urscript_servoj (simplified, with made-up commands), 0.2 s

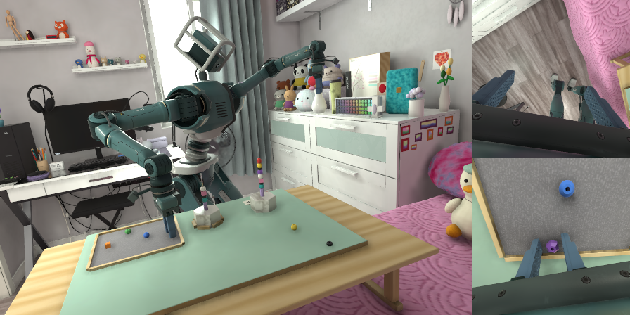R joints 94 128 -118 111 -101 68 -64, 139 -572 798, 0 0 -100, -76 65 0, 32. L joints 126 42 -111 74 -66 101 -151, 517 295 1134, 0 0 -100, 0 -100 0, 110. Torso joints 368. Base. Camera 649 -1224 1197, -37 90 -24, 93 35 -11
right: servoj([1.6359, 2.2292, -2.0531, 1.9296, -1.7682, 1.1826, -1.1103])
right: rq_move(182)
left: servoj([2.1933, 0.7307, -1.9441, 1.2885, -1.1526, 1.7556, -2.6294])
left: rq_move(0)
set_torso([0.368])
set_base([0.000, 0.000, 0.0000])

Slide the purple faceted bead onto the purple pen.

right: servoj([1.6361, 2.2262, -2.0596, 1.9255, -1.7685, 1.1758, -1.1194])
right: rq_move(255)
left: servoj([2.1933, 0.7281, -1.9439, 1.2870, -1.1522, 1.7565, -2.6286])
set_base([0.000, 0.000, 0.0001])
